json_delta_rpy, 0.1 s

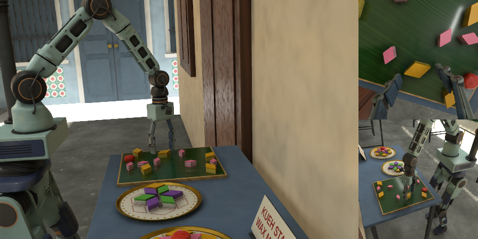R 464 190 51, -1 -1 -100, -79 -61 1, 82. Base. Camera 489 -1303 524, 3 97 -24, 100 -5 -5

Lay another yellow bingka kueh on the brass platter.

{"arm": {"position": {"x": 0.5, "y": 0.2, "z": -2.5}}}
